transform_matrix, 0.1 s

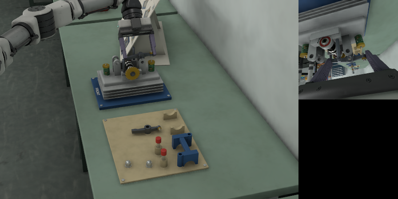R 818 146 987, -25 -66 -71, 94 -35 0, 90. Base. Camera 82 -1001 1695, 47 69 -55, 83 -56 -1
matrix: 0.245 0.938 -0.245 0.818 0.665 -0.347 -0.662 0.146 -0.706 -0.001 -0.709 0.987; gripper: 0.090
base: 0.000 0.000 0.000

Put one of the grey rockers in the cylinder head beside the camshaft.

matrix: 0.245 0.938 -0.245 0.818 0.664 -0.347 -0.662 0.146 -0.706 -0.001 -0.708 0.976; gripper: 0.080
